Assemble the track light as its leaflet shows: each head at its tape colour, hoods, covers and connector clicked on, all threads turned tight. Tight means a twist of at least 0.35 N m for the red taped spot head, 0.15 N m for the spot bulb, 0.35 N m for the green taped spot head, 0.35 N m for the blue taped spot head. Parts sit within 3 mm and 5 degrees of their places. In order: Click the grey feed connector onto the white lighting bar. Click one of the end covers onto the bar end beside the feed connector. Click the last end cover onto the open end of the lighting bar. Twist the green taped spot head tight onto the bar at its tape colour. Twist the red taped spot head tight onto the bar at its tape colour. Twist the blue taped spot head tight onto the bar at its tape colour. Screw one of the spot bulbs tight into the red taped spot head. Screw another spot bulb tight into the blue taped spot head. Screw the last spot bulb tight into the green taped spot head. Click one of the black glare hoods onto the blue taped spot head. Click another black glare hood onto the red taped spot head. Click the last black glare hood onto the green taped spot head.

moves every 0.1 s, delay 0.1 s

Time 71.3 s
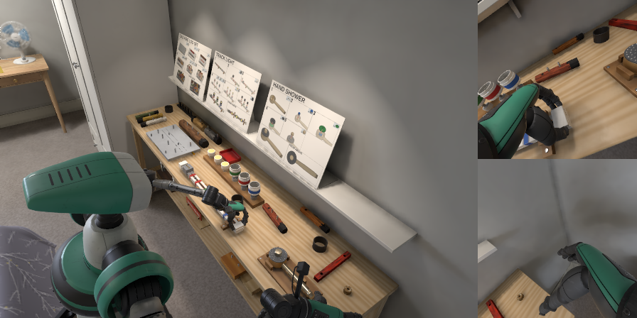C535 R567706373547564560579500439096t515488623i521606624m504606625r487607622l472604602e467722313 L502762498510598486419500442042t514483625i523427626m505426626r490457556l478458551e399724528

L496473507499496497500t500502500i500498500m500498500
L491469521498492495500t500506499i500493499m500493499r500501502l500501501
L487472534496488492500t500509499i500488499m500488499r500502506l501502505
L485479542495485491500t501510500i501487500m501487500r500501505l500501504e468490512
L485484546495485490500m501492500r500501503l500500504e467489510
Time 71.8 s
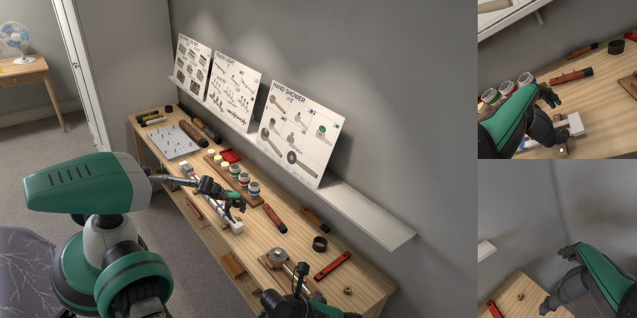C535 R567706373547564560579500439096t515488623i521606624m504606625r487607622l472604602e467722313 L498749508522596483428504430059t514491624i523417625m505416625r490459560l478460554e390720532

L484487547495485490500r500500502l500501504
L484489548495485491500r500500502l501501504
L484491548496485491500t500499500r500500502
L484492548496485490500r500500502
L484492548495485490500r500500502l500500501
